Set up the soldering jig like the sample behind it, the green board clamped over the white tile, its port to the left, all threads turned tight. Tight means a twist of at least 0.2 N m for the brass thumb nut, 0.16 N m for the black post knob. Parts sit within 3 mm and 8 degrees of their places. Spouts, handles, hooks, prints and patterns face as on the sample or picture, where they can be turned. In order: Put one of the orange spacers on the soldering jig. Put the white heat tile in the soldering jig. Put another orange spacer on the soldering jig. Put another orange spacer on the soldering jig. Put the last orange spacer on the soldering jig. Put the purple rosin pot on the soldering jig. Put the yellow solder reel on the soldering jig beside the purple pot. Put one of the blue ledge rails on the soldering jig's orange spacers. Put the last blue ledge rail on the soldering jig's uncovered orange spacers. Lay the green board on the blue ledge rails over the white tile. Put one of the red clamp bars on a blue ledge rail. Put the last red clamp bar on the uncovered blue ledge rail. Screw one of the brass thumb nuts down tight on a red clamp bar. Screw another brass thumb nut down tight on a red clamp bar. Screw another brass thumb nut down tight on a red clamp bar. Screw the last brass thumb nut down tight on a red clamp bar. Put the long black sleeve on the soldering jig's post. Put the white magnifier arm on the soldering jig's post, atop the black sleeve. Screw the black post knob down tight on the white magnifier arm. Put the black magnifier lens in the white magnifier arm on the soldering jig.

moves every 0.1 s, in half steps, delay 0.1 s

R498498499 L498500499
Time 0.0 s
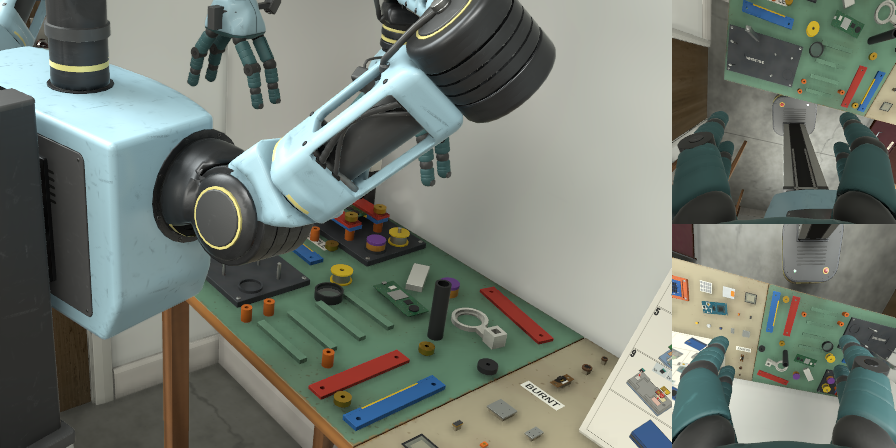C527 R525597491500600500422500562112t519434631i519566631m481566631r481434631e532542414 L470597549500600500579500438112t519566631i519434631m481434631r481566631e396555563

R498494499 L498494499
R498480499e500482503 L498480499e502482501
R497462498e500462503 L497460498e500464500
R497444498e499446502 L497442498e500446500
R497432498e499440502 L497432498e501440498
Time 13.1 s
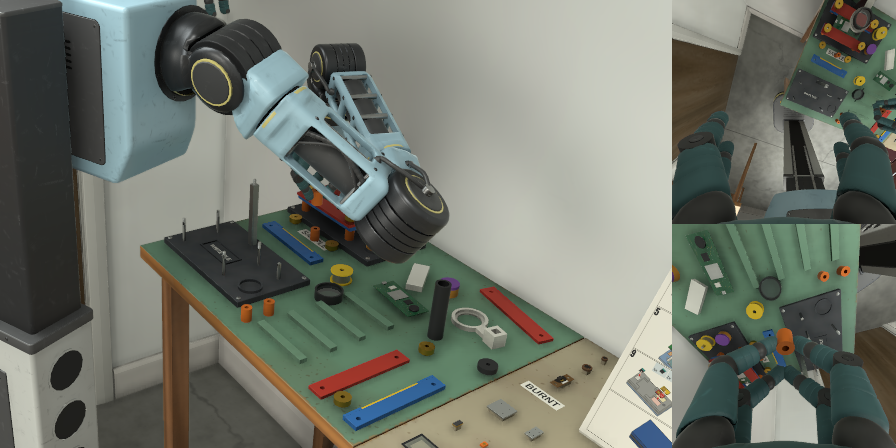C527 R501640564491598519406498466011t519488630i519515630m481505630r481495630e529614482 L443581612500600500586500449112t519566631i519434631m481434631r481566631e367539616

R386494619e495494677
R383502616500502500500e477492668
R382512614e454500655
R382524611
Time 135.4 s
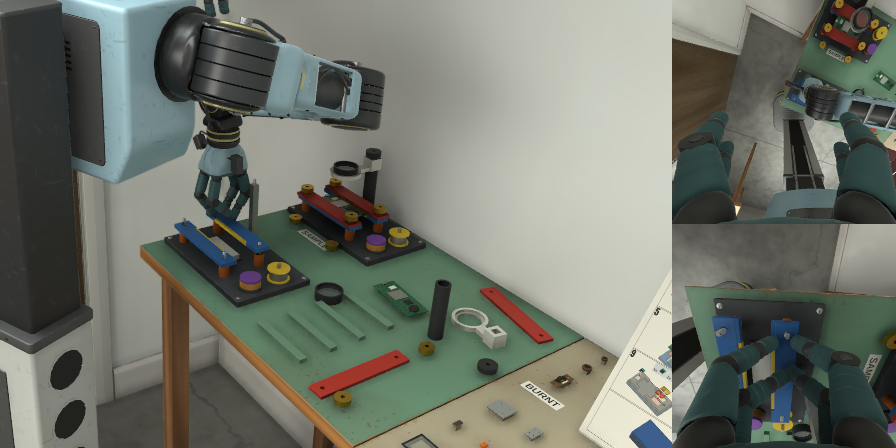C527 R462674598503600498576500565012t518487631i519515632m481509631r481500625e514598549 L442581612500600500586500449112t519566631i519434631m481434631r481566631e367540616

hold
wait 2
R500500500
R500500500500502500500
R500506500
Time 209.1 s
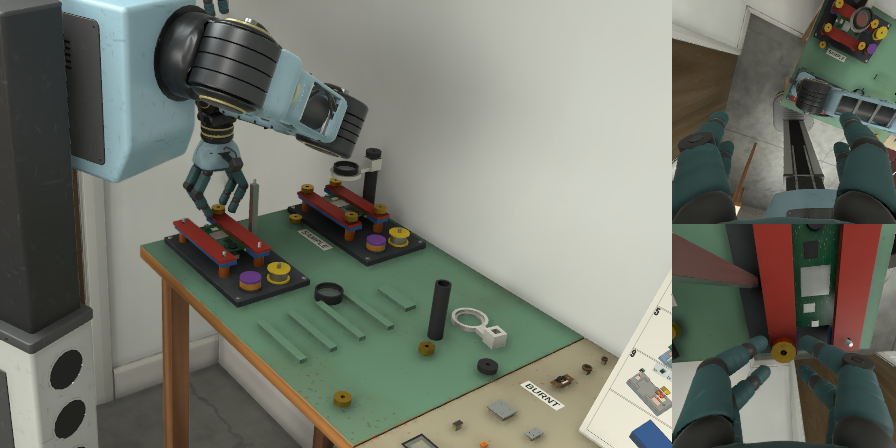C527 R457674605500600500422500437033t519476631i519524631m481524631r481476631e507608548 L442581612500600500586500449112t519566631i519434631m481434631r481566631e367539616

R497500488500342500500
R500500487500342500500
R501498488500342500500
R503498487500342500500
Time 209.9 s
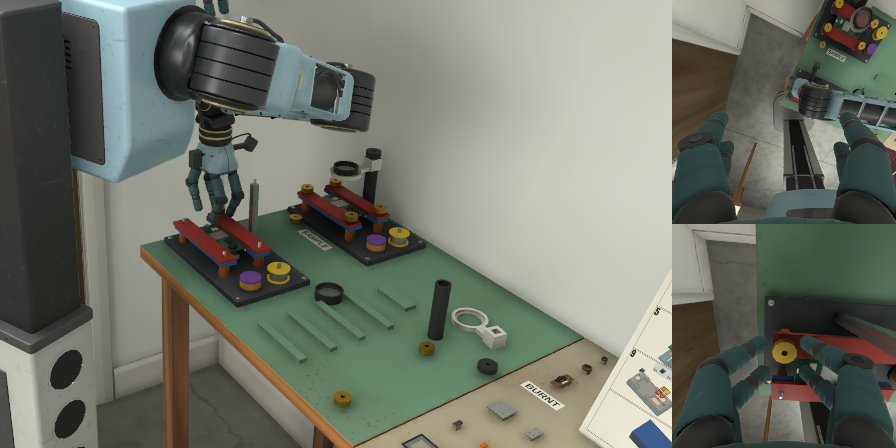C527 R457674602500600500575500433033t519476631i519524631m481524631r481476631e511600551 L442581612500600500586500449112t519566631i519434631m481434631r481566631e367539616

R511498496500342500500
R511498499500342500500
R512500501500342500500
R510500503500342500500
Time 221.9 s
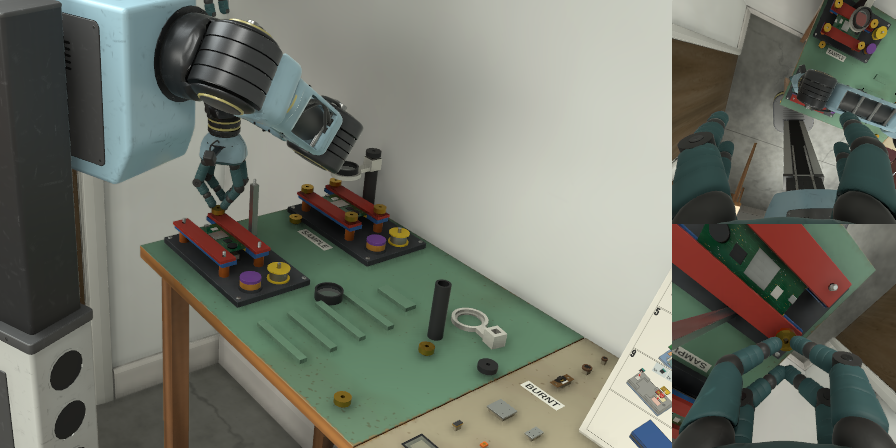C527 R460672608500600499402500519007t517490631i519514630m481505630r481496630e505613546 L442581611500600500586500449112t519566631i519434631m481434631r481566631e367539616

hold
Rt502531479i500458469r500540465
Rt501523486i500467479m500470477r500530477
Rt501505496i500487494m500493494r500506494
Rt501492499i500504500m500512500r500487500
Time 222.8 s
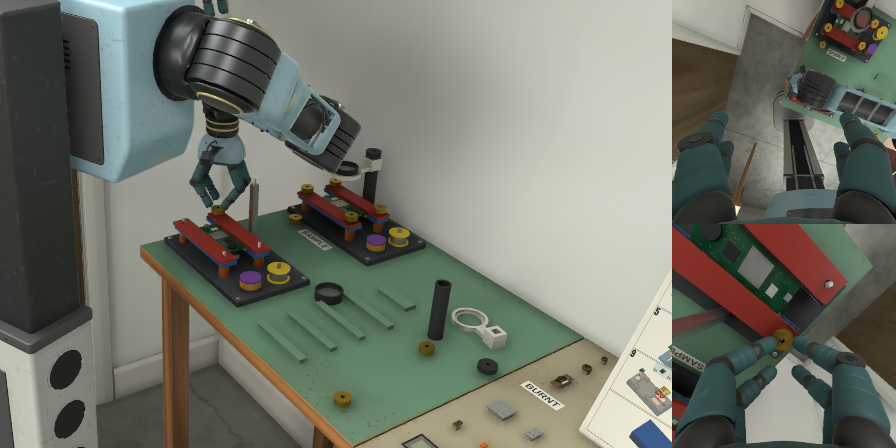C527 R459672608500600500402500521017t518485629i519518630m481517631r481483631e504613546 L442581612500600500586500449112t519566631i519434631m481434631r481566631e367539616

Rt501490502i500501500
Rt500491502i500498500
Rt500500501
Rt499504500
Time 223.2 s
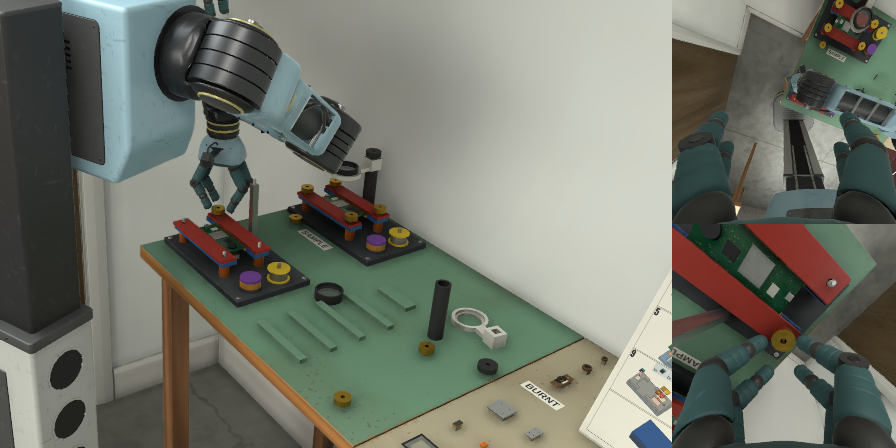C527 R460673608500600500402500522030t519475631i519521631m481519631r481481631e504613546 L442581612500600500586500449112t519566631i519434631m481434631r481566631e367539616

Rt500505500
hold
hold
hold
hold
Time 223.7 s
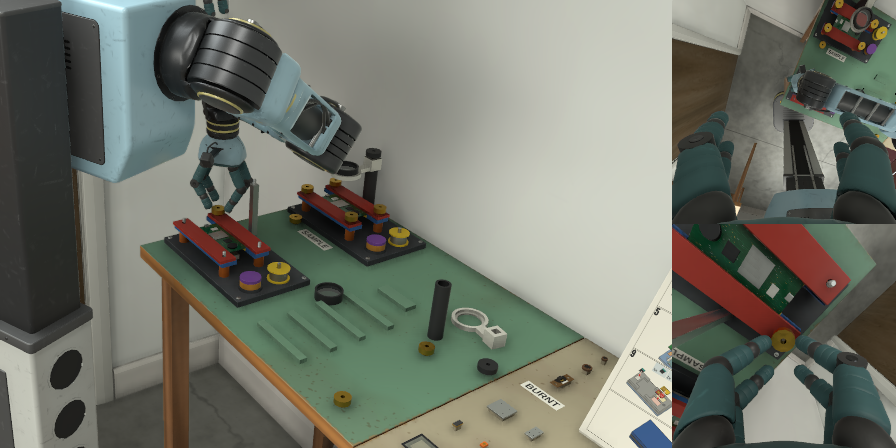C527 R460673608500600500402500522024t519480631i519520631m481519631r481481631e504613546 L442581612500600500586500449112t519566631i519434631m481434631r481566631e367539616

R501482498500498500500t500496500i500505500m500505500r500495500
R504462498500496500500
R517432498500488500500
R535412497500478500500
R565404492500468500500
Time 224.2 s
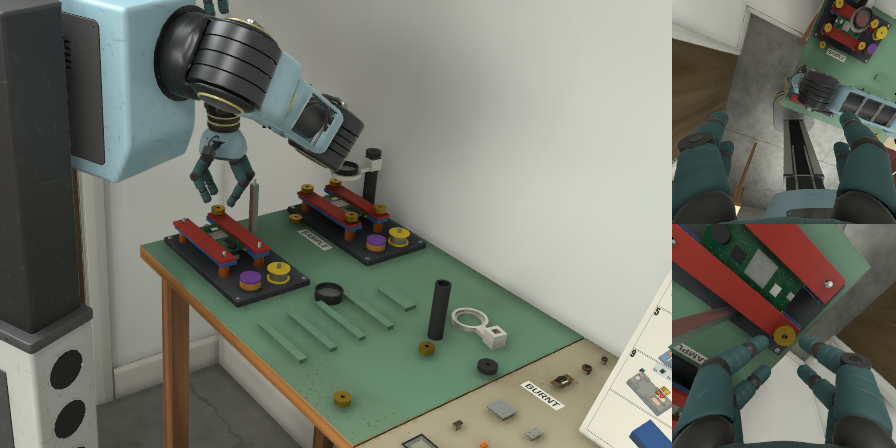C527 R460668608500600500402500520031t519476632i519524631m481523631r481477631e506612546 L442581612500600500586500449112t519566631i519434631m481434631r481566631e367539616

R595406486500460500500
R618420476500452500500
R631434466500446500500
R637450455498442499500
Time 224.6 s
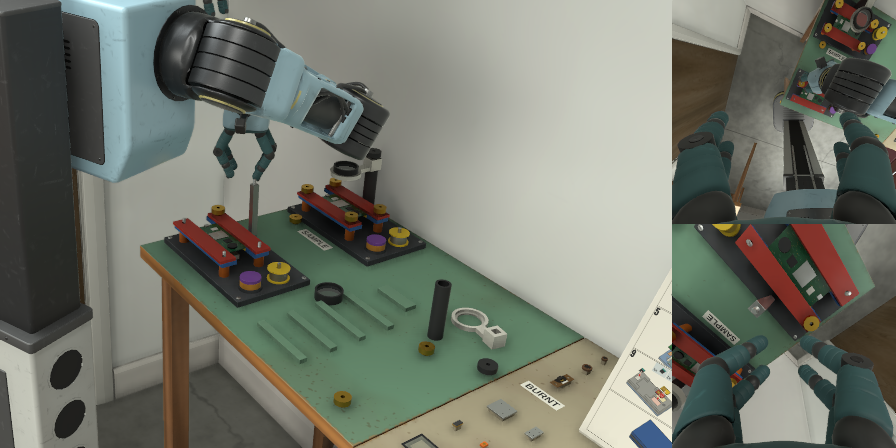C527 R473654607500600501400500500033t519476632i519524631m481524631r481476631e516605543 L442581612500600500586500449112t519566631i519434631m481434631r481566631e367539616

R636460447498440499500
R634472437498438499500
R630478429498436499500
R626484421498434499500
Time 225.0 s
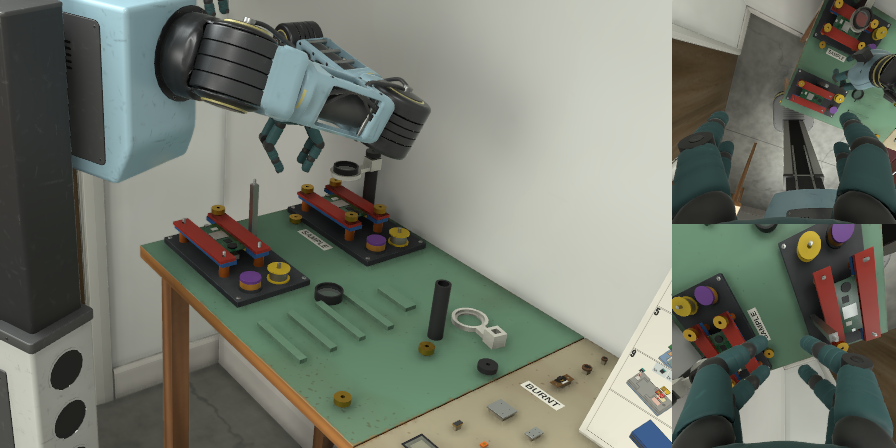C527 R494647600500600500405500469033t519476632i519524631m481524631r481476631e529600532 L442581612500600500586500449112t519566631i519434631m481434631r481566631e367539616

R621490415498432499500
R614494407498432499500
R608498399500430500500
R600502393498430499500
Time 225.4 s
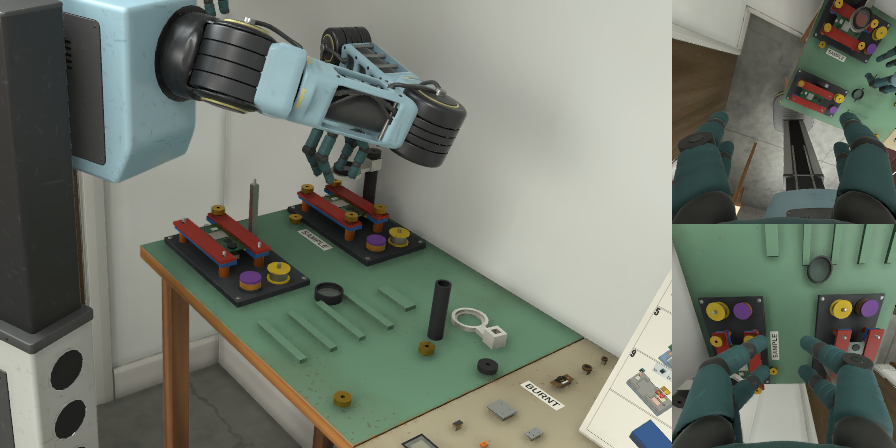C527 R514645587500600500423500437033t519476632i519524631m481524631r481476631e538595514 L442581612500600500586500449112t519566631i519434631m481434631r481566631e367539616

R594506388498430499500
R587508383498432499500
R581512378498432499500
R572516373498434499500
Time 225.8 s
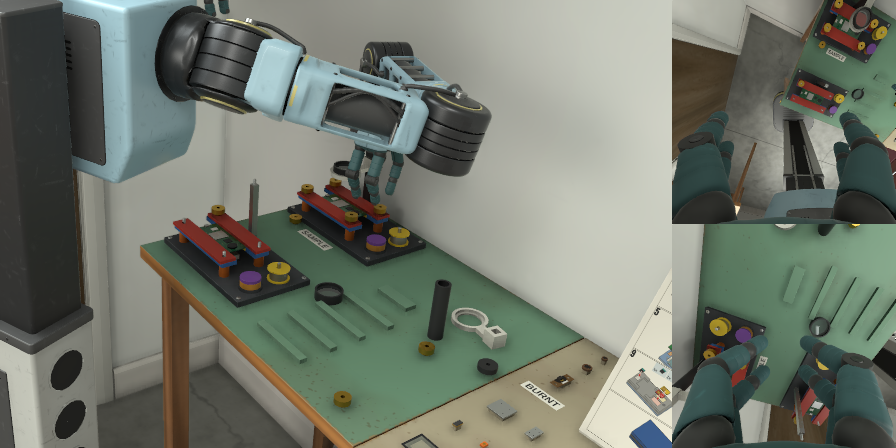C527 R530646570500600500452500413033t519476632i519524631m481524631r481476631e542589494 L442581612500600500586500449112t519566631i519434631m481434631r481566631e367539616

R564520367498436499500
R554526364498438499500
R548530362500440500500
R538538359500442500500
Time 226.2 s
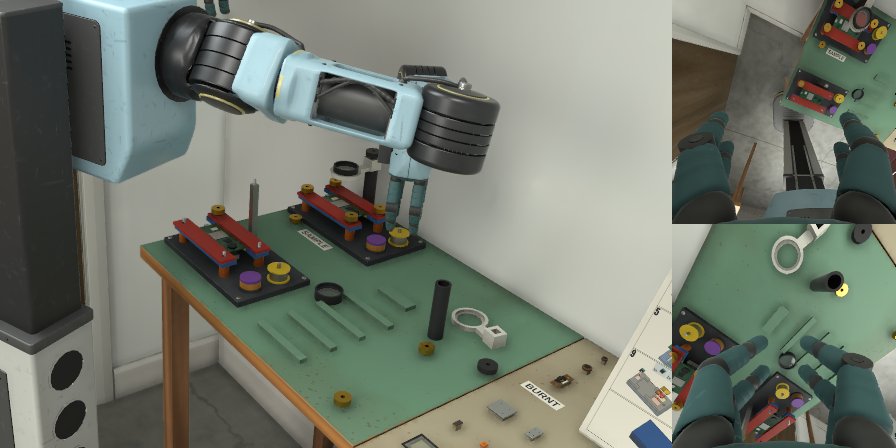C527 R541649550500600500485500401033t519476632i519524631m481524631r481476631e539580474 L443581611500600500586500449112t519566631i519434631m481434631r481566631e367539616

R528546361500446500500
R516558373498452499500
R508568389498460499500
R501582422498470499500
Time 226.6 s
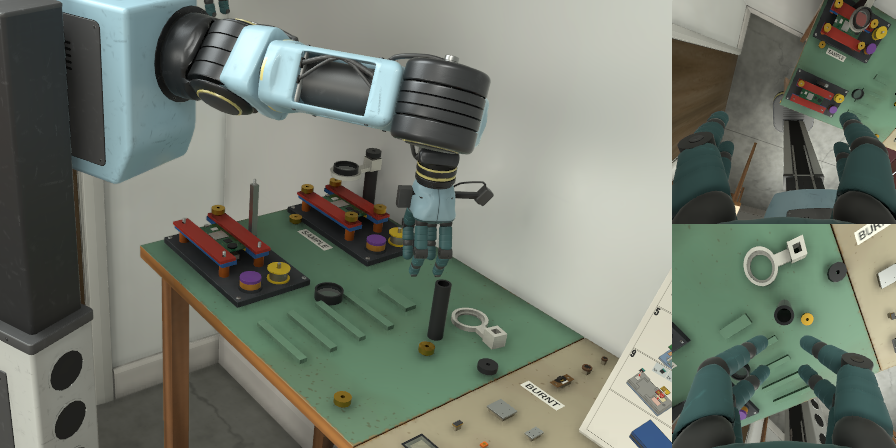C527 R547656528500600501515501401033t519476632i519525631m481524631r481476631e532569460 L443581611500600500586500449112t519566631i519434631m481434631r481566631e367539616

R498592450500478500500
R496594476
R497588490
R497572498
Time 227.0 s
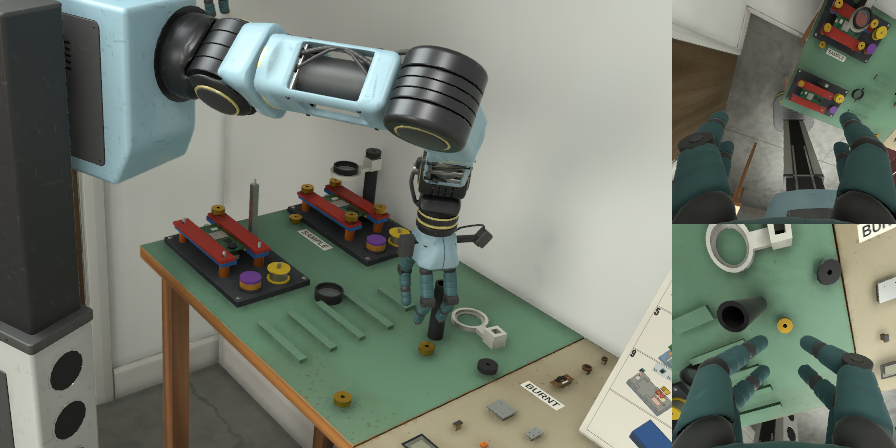C527 R547670518499600500529501404033t519476632i519525631m481524631r481476631e531568459 L443581612500600500586500449112t519566631i519434631m481434631r481566631e367539616

R497554498
R496532499
hold
hold
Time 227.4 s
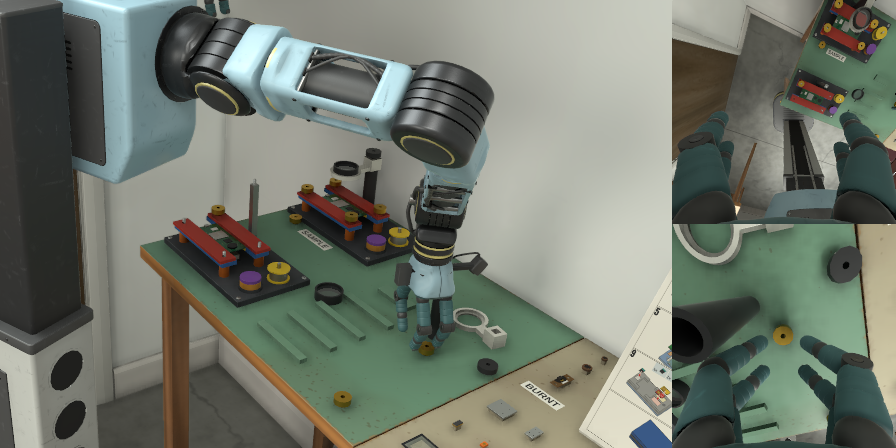C527 R547680518499600500530501405033t519476632i519525631m481524631r481476631e534573463 L443581612500600500586500449112t519566631i519434631m481434631r481566631e367539616

R498500499
hold
hold
R497504500
R497512500
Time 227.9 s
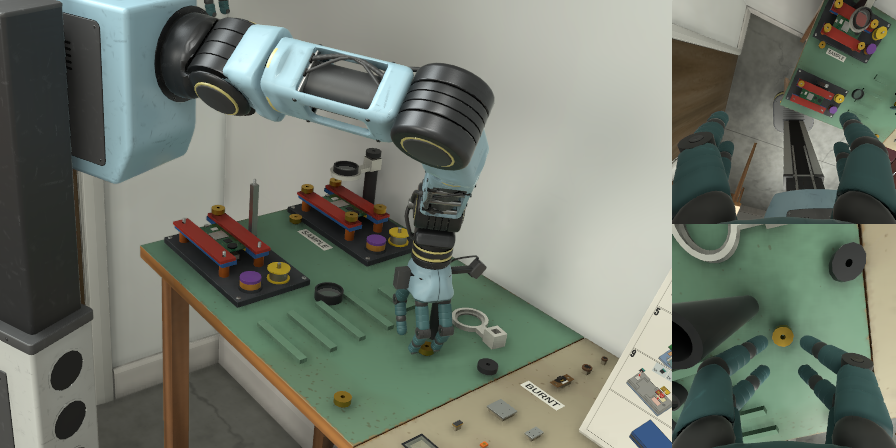C527 R547681518500600500530501405033t519476632i519525631m481524631r481476631e534574463 L443581612500600500586500449112t519566631i519434631m481434631r481566631e367539616

R497518500
R497520500
R496520502
R497518500
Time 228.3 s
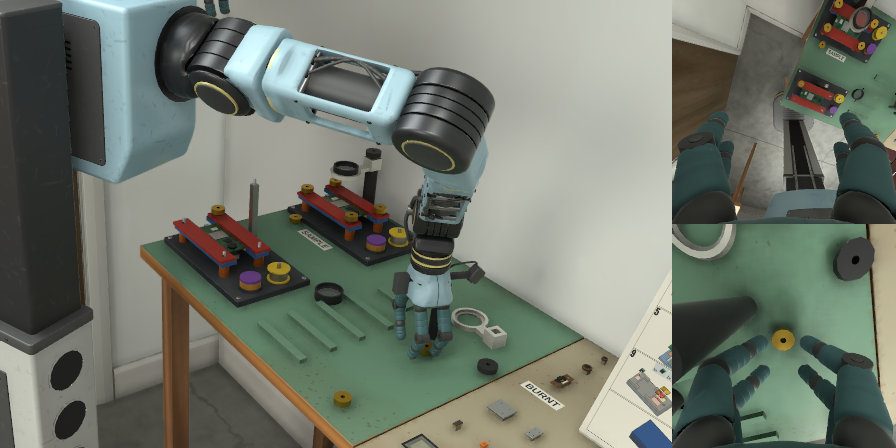C527 R547684518499600500530501405033t519476632i519525631m481524631r481476631e535575464 L443581612500600500586500449112t519566631i519434631m481434631r481566631e367539616

R498512499
R497508498
hold
hold
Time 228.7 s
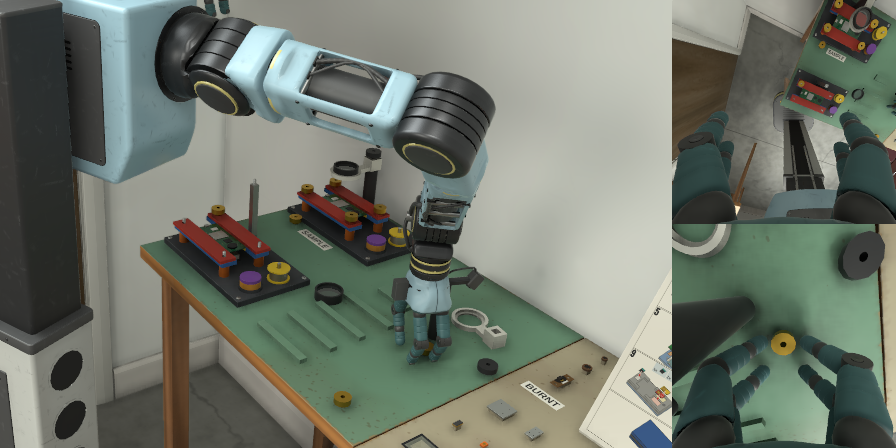C527 R547686518500600500530500405033t519476632i519525631m481524631r481476631e535577465 L443581612500600500586500449112t519566631i519434631m481434631r481566631e367539616

R497500500
Rt500506500i500495500m500495500r500505500
hold
Rt500506500i500495500m500495500r500505500
Rt500506500i500495500m500495500r500505500
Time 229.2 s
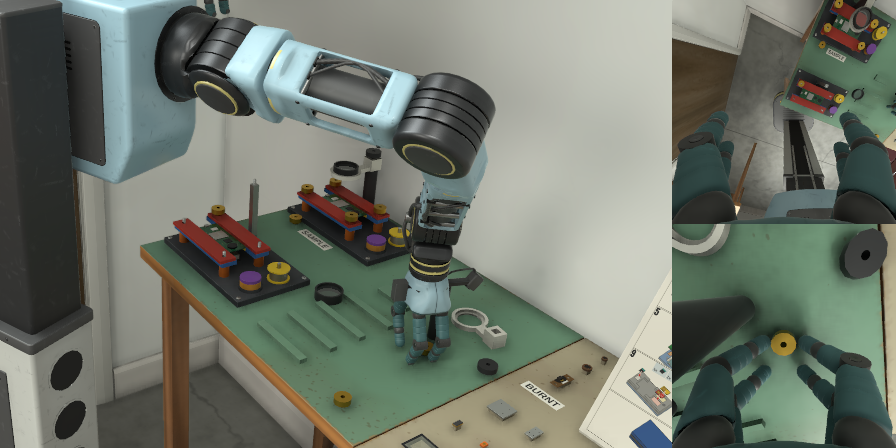C527 R547687518500600500530500405026t519480632i519522631m481521631r481479631e535577465 L443581612500600500586500449112t519566631i519434631m481434631r481566631e367539616

Rt500501500i500499500m500495500r500505500
Rm500495500r500505500
Rm500495500r500505500
Rm500495500r500505500
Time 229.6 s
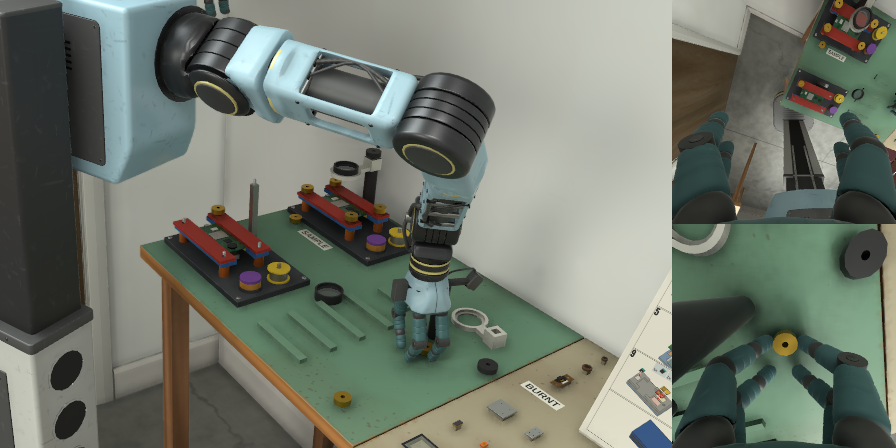C527 R547687518500600500530501405024t519481632i519521632m481516631r481484631e535577465 L443581612500600500586500449112t519566631i519434631m481434631r481566631e367539616

Rm500495500r500505500
Rm500495500r500505500
Rm500495500r500505500
Rm500495500r500505500
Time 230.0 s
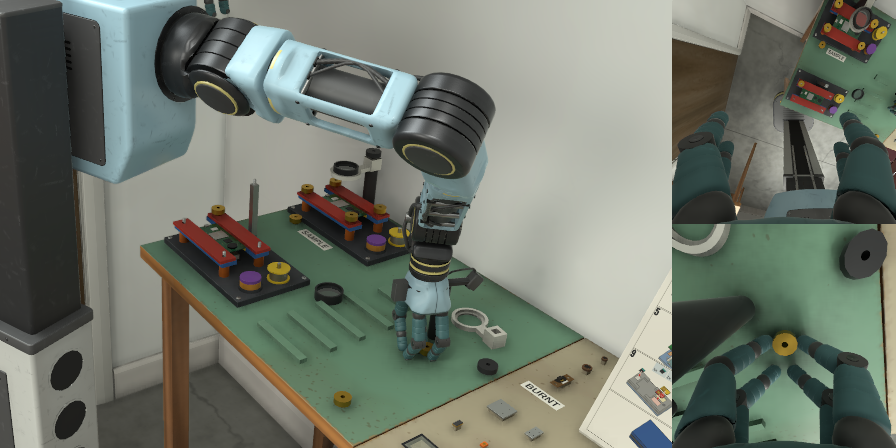C527 R547687518500600500530500405024t519481632i519521632m481511631r481489631e535577465 L443581612500600500586500449112t519566631i519434631m481434631r481566631e367539616

Rm500495500r500505500
Rt500509497i500488496m500491496r500509496
Rt500516494i500478492m500482490r500518490
Rt500516494i500477491m500482489r500518489
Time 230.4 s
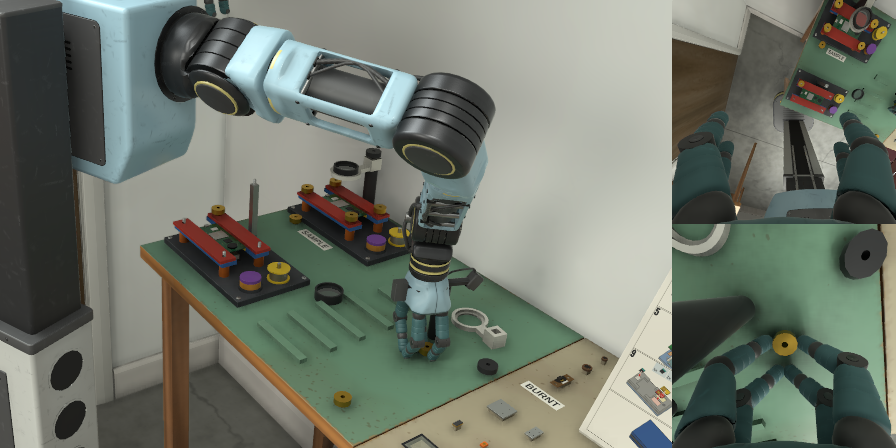C527 R547687518500600500530500405023t519482632i519520631m481506631r481493631e535577465 L443581612500600500586500449112t519566631i519434631m481434631r481566631e367539616

Rt500515494i500476490m500481489r500519489
hold
Rt499509497i500485495m500489495r500511495
hold
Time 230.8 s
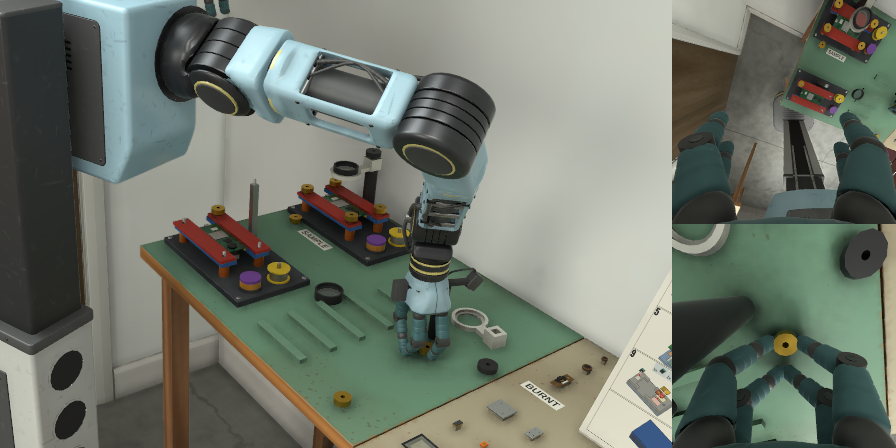C527 R547687518500600500530501405019t519484631i519519631m481505630r481495630e535577465 L443581612500600500586500449112t519566631i519434631m481434631r481566631e367539616

Rm500489494r500511494
Rt500509497i500484494
hold
R497494500
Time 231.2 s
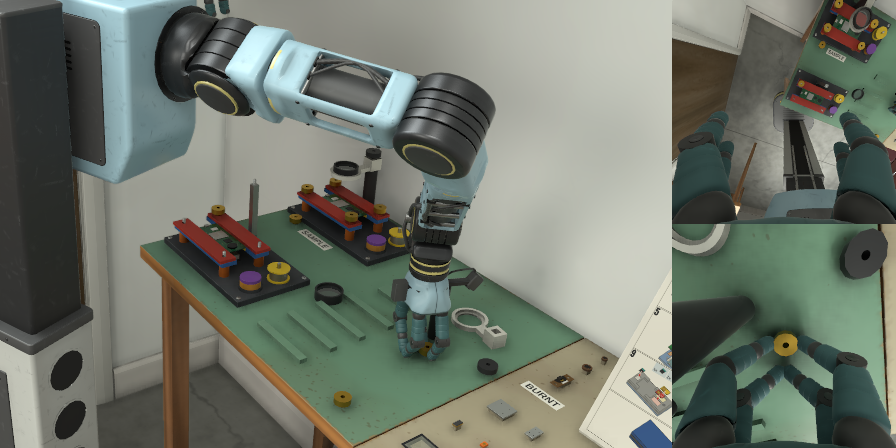C527 R547687518500600500530501405020t518484631i519520631m481506630r481494630e535577465 L443581612500600500586500449112t519566631i519434631m481434631r481566631e367539616

R497482500498498499500
R493466502498496499500
R479454514500488500500
R461446527500476500500
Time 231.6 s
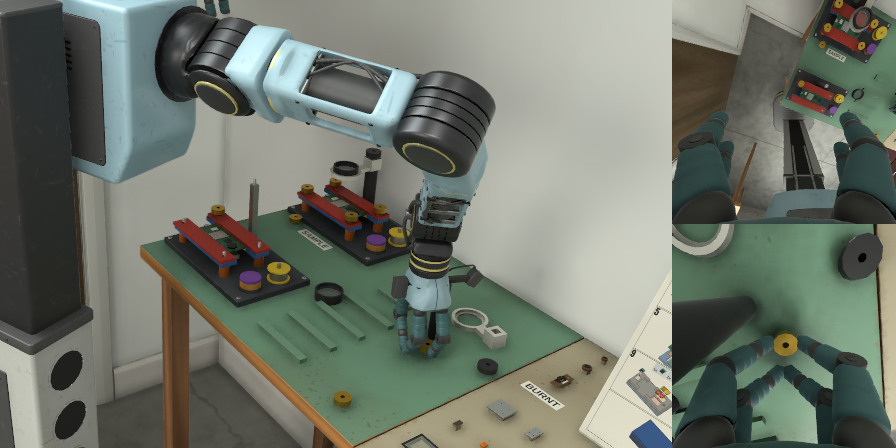C527 R547685518500600500531500405020t519484631i519520631m481506630r481494630e535576464 L443581612500600500586500449112t519566631i519434631m481434631r481566631e367539616

R436446546500460500500
R415448563500448500500
R400452572500436500500t500511496i500481493m500486493r500514493
R392456578500430500500t500513495i499478491m500483491r500517491
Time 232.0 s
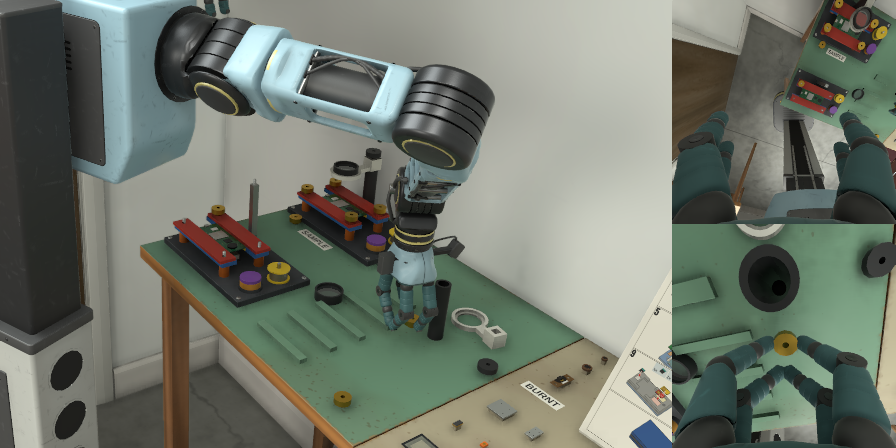C527 R539677524500600500547500412020t519484631i519520631m481506630r481494630e535574464 L443581611500600500586500449112t519566631i519434631m481434631r481566631e367539616

R392460578500424500500t500515494i499475489m500481489r500519489
R392462578500420500500t500517493i499473487m500478487r500522487
R394464577500416500500t500515494i499475489m500481489r500519489e521558573
R394466577500414500500t500516493i499473488m500479487r500521487
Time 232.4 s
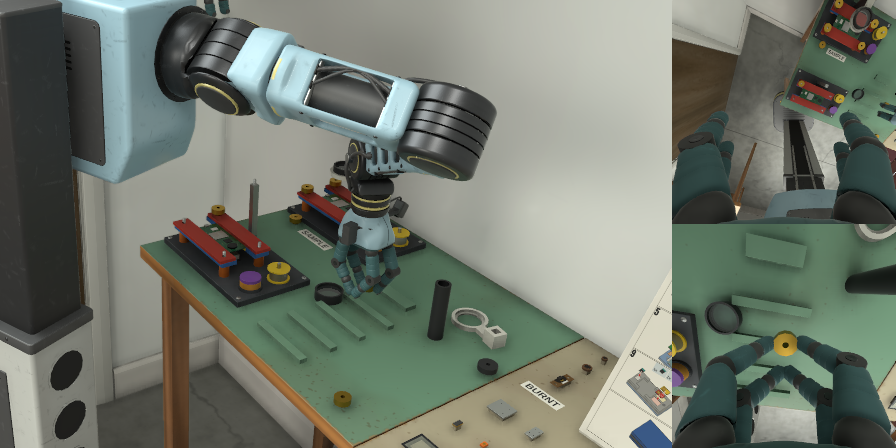C527 R522670536500600500578500437019t519484631i519519631m481505630r481495630e537581470 L443581612500600500586500449112t519566631i519434631m481434631r481566631e367539616

R395468578500412500500t500518492i499471486m500476485r500524485
R396470576500410500500t500519492i499470485m500475484r500525484
R396472576500410500500i499469485
R395472575502410501500i499469485
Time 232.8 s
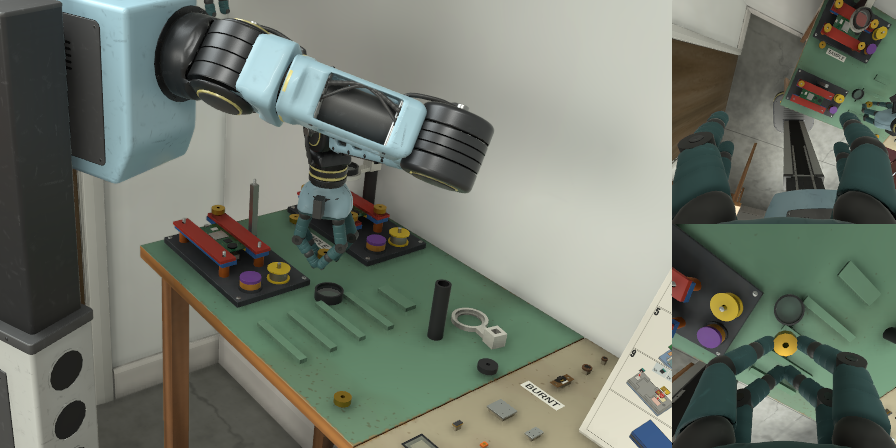C527 R506665549501600499598499480019t519484631i519519631m481505630r481495630e540591484 L443581612500600500586500449112t519566631i519434631m481434631r481566631e367539616

R395474575502410501500
R395476575502410501500
R394478577500412500500
R392478578500412500500
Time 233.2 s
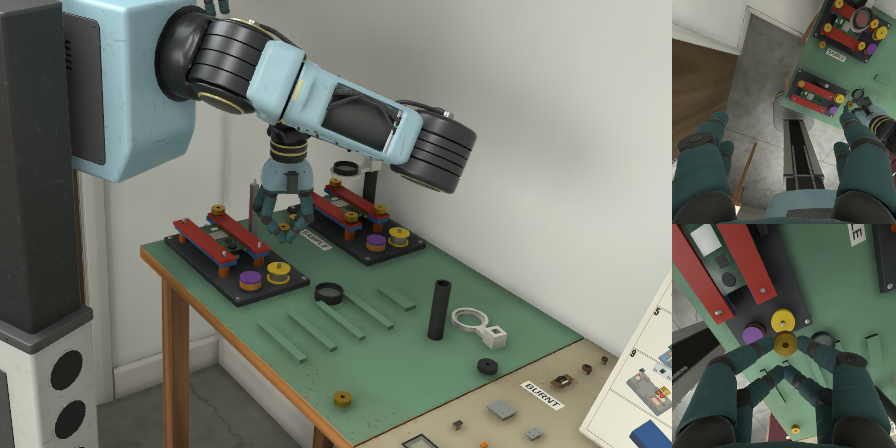C527 R489661561500600500596500529019t519484631i519519631m481505630r481495630e539599503 L442581612500600500586500449112t519566631i519434631m481434631r481566631e367539616

R392482578500414500500
R390486578502416501500
R388492580502420501500
R388498580502424501500
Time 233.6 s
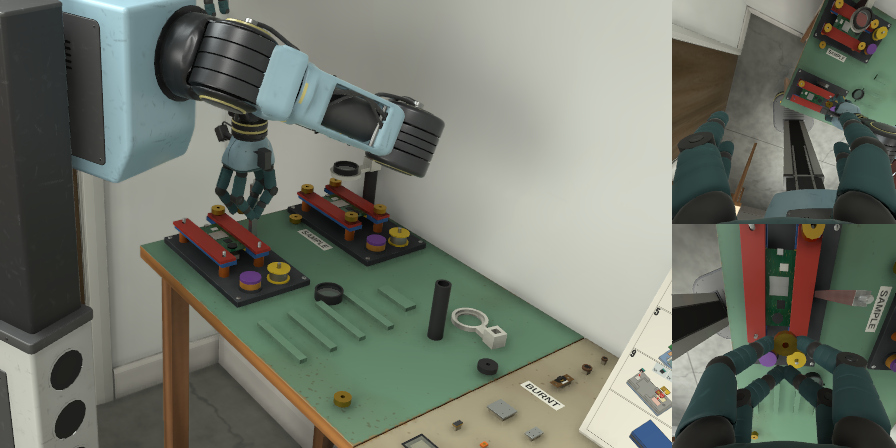C527 R473659574501600499571500570019t519484631i519519631m481505630r481495630e531603525 L442581612500600500586500449112t519566631i519434631m481434631r481566631e367539616

R394510577502432501500
R403524571502440501500
R424540555502452501500
R447552538502464501500
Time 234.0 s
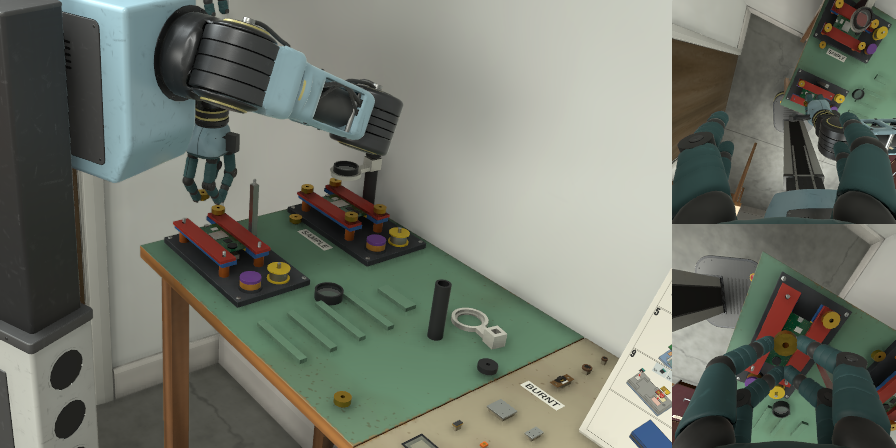C527 R455660586501600499539501592019t519484631i519519631m481505630r481495630e518604543 L442581612500600500586500449112t519566631i519434631m481434631r481566631e367539616

R471552520502478501500
R487546507i499469484
R497530500i499469484
Ri499469484
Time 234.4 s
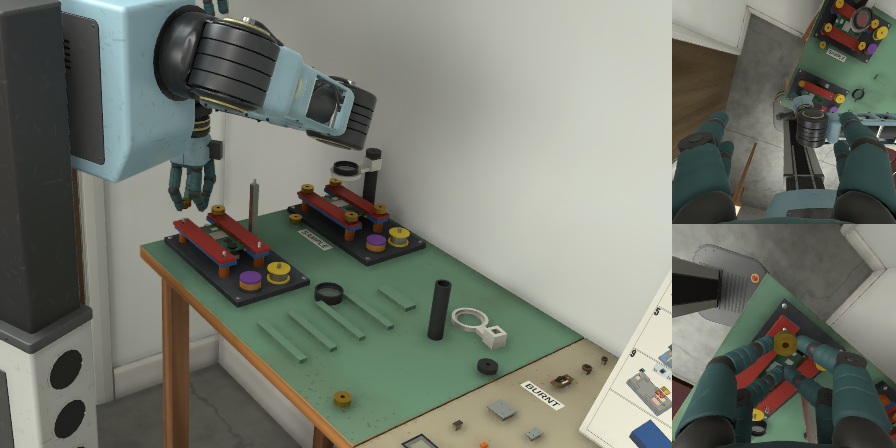C527 R448667591501600499523501597019t519484631i519519631m481505630r481495630e510606548 L442581612500600500586500449112t519566631i519434631m481434631r481566631e367539616

R501506498502500501500t500513495i499477490m500482490r500518490
Rt500508498i498484495m500490495r500510495
Ri498484495
Ri498484494
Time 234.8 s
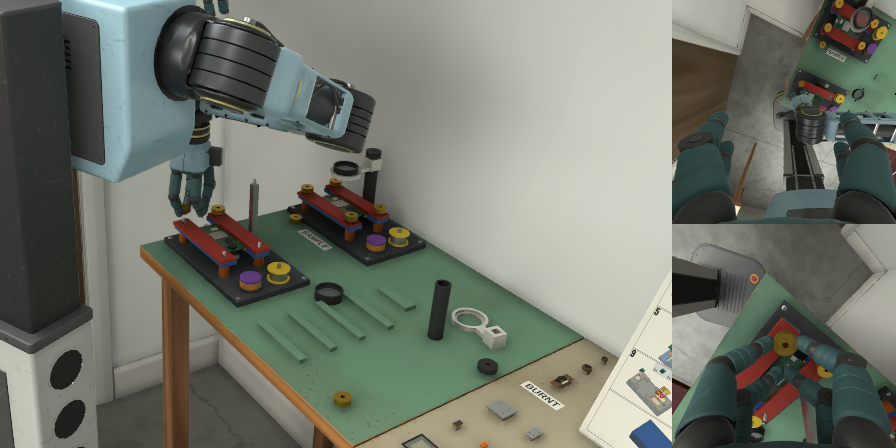C527 R449670591500600500523500597019t519484631i519519631m481505630r481495630e510606547 L442581612500600500586500449112t519566631i519434631m481434631r481566631e367539616

Rt500510497i498484494
R501502496i498485494
R501506496i498485494
R501512496i498485494
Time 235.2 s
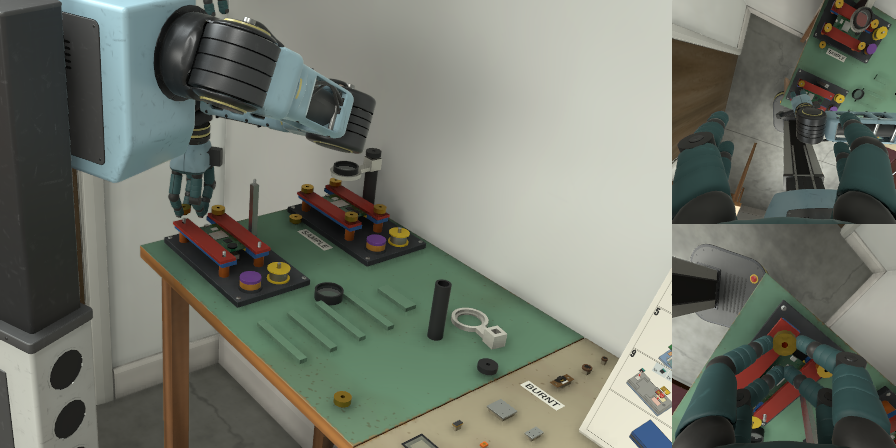C527 R449670591500600500523500597020t519483632i519519631m481506630r481494630e510606547 L442581612500600500586500449112t519566631i519434631m481434631r481566631e367539616

R500514497i498485494
R501516498i498485495
R501516498i498485495
R501512498i498485495
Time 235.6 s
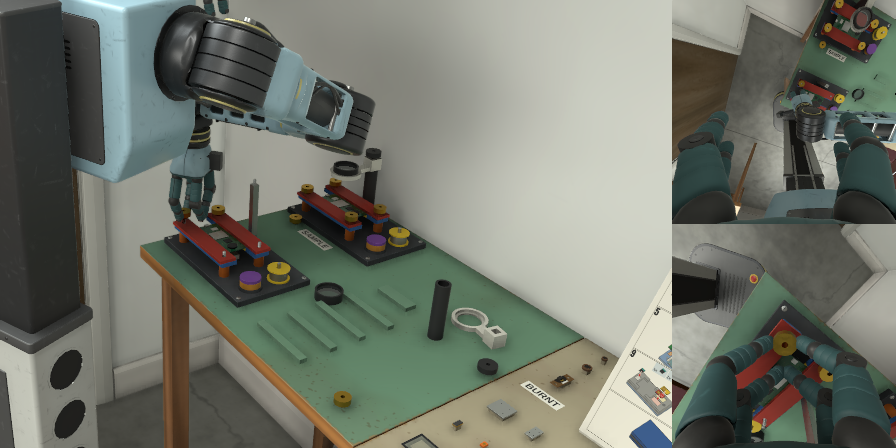C527 R449672591500600500523500597020t519483632i519519631m481506630r481494630e510607547 L442581612500600500586500449112t519566631i519434631m481434631r481566631e367539616

R500506497i498484494
Rt500511496i498483494m500487494r500513494
Rt500510496i498484494m500489494r500511494
Ri498484494
Rt500509497i498484495
R500500497500504500500t500510497i498483494m500488494r500512494
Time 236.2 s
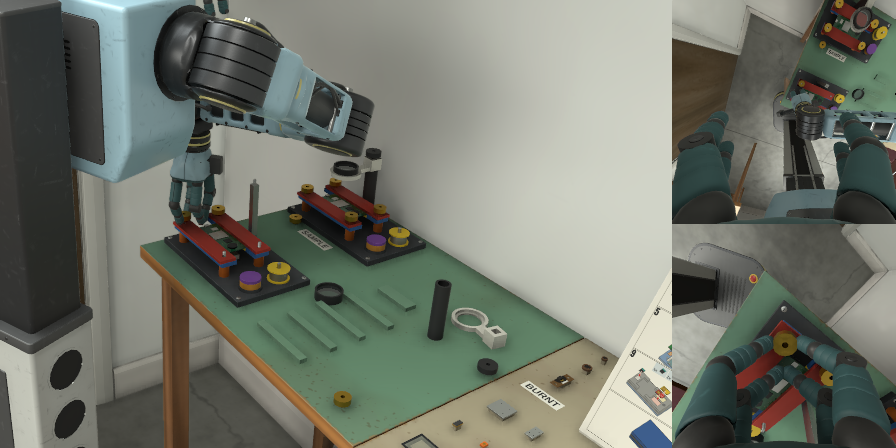C527 R449673591500600500523500597020t519483631i519519631m481506630r481494630e510608547 L442581612500600500586500449112t519566631i519434631m481434631r481566631e367539616

R498500493500528500500i498483494
R496500489500560500500i498483493
R491500485500596500500i498483493e492530484
R488502483500626500500t500511496i498481493m500486493r500514493e486540479
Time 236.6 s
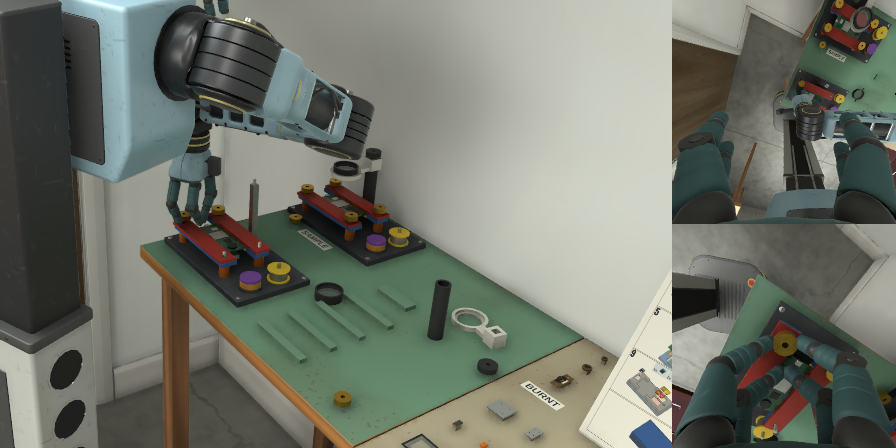C527 R448673590500600500540500592020t519483631i519519631m481506630r481494630e510608546 L442581612500600500586500449112t519566631i519434631m481434631r481566631e367539616

R482502484500644500500t500514495i498478491m500483491r500517491e479546478
R478500485500652500500t500516494i498475489m500480489r500520489e473548479
R476500491500654500500t500518493i498472487m500478487r500522487e468548480
R475502496500654500500t500519491i498470484m500475484r500525484e462546480
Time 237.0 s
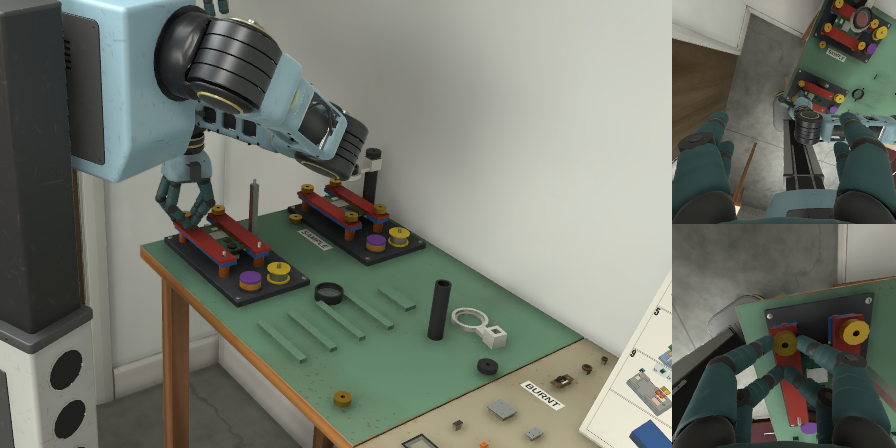C527 R446673588500600500592500538019t519484631i519519631m481505630r481495630e507615543 L442581612500600500586500449112t519566631i519434631m481434631r481566631e367539616

R476502501500656500500t500521490i498467482m500473482r500527482e456544481
R476500504500656500500i498467482e457538487
R480500510500656500500i498467483e462524496
R482500514500656500500i498467483e471510508
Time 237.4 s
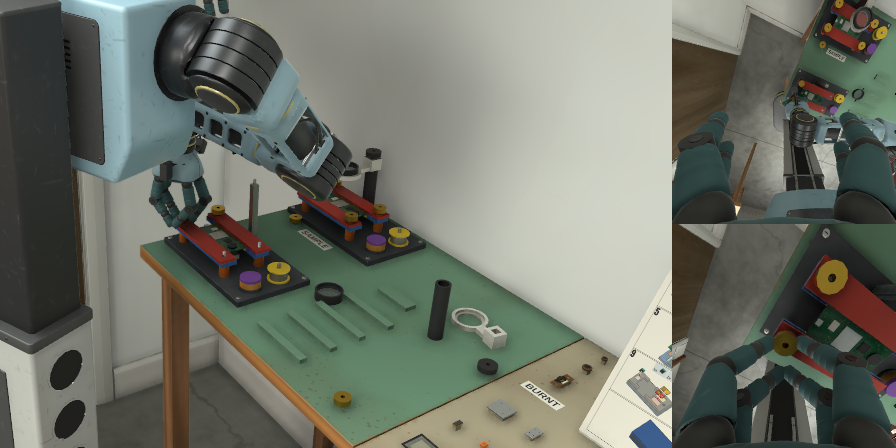C527 R442673589500600500590500456019t519484631i519519631m481505630r481495630e501622540 L442581612500600500586500449112t519566631i519434631m481434631r481566631e367539616

R486500517500656500500i498467483e477500513
R490500520500656500500i498467483e480500512
R495500522500656500500i498467483e486496512
R500500523500656500500i498467483e487498510
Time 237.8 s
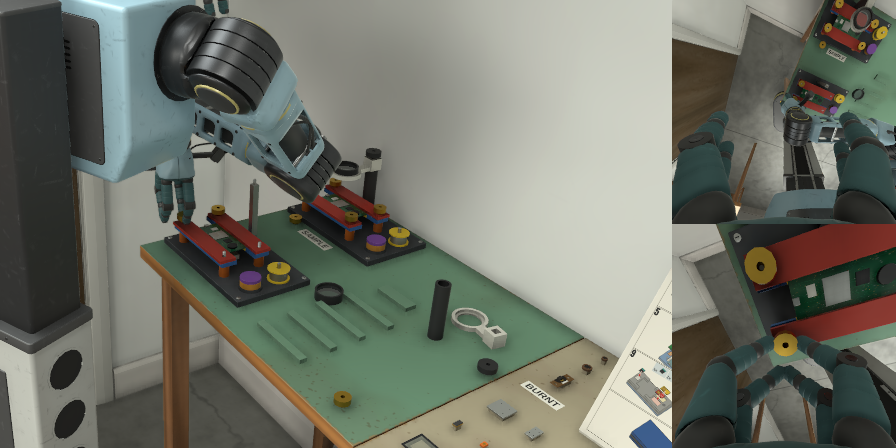C527 R440674592500600500526500404019t519484631i519519631m481505630r481495630e497623541 L442581612500600500586500449112t519566631i519434631m481434631r481566631e367539616

R505500522500656500500i498467483e491496508
R511500519500656500500i498467483e496498505
R515500517500654500500i498467483e499498502
R517500514501654498500i498467483e504498501
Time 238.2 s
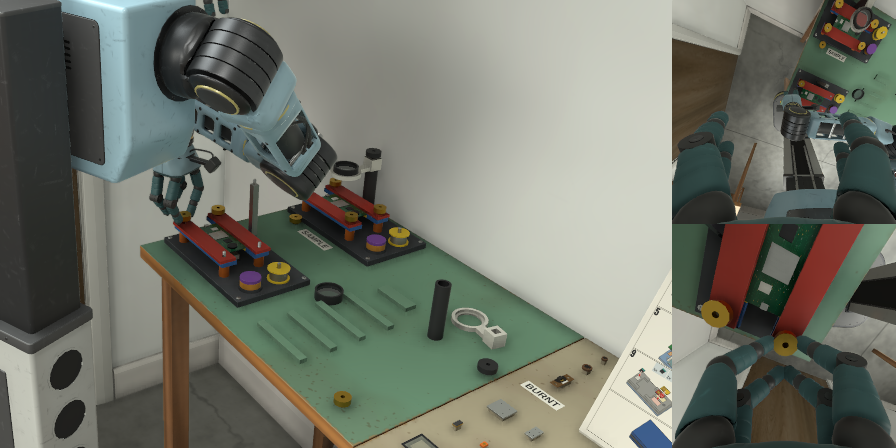C527 R441674595500600499445499417019t519484631i519519631m481505630r481495630e496623542 L442581612500600500586500449112t519566631i519434631m481434631r481566631e367539616

R521500509501656498500i498467482e507500498
R522500505501652498500i498467483e508502493
R520500500502638501500i498467483e506508487
R517500498502614501500i498467483e501514483
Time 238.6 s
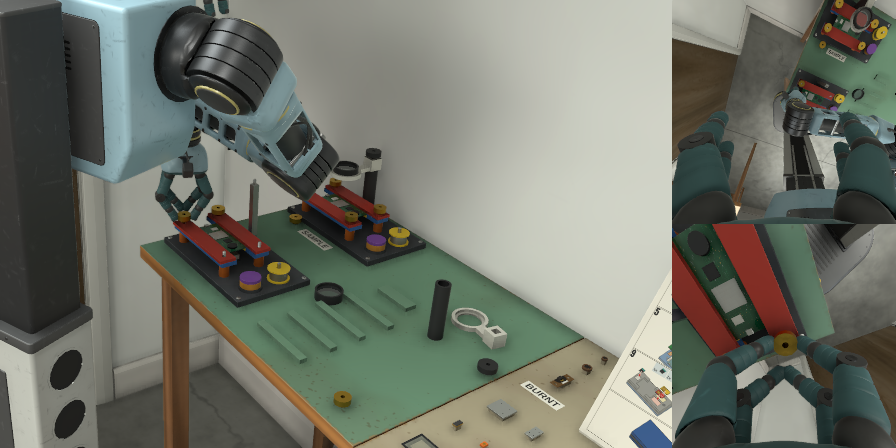C527 R444674597500600500401500485019t519484631i519519631m481505630r481495630e496623542 L442581612500600500586500449112t519566631i519434631m481434631r481566631e367539616

R511500496500576500500i498467482
Ri498467482
R501500498500516500500i498467482
Ri498467482
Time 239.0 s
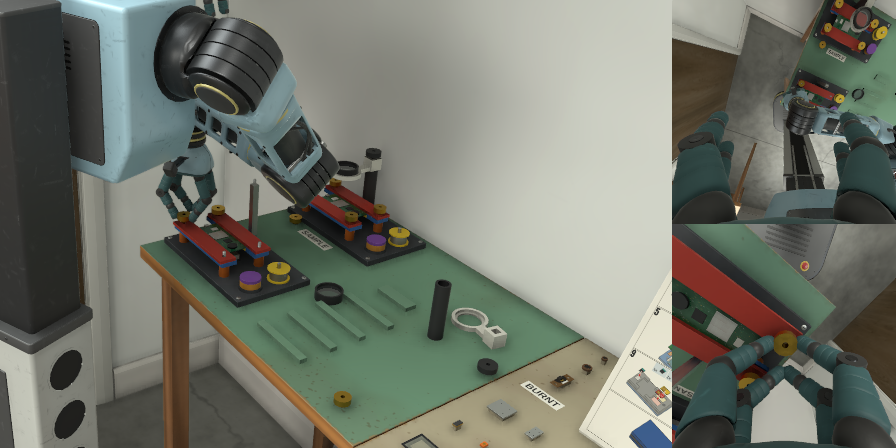C527 R446674597500600500403500526019t519484631i519519631m481505630r481495630e496625540 L442581612500600500586500449112t519566631i519434631m481434631r481566631e367539616

Ri498467482
Ri498467482
Rt500516493i498474488m500479487r500521487
Rt500505498i499491497m500492496r500508496
Rt500499500i500501500m500501500r500499500
Rt500497500i500503500m500503500r500497500
R498500499500494500500t500496500i500505500m500505500r500495500
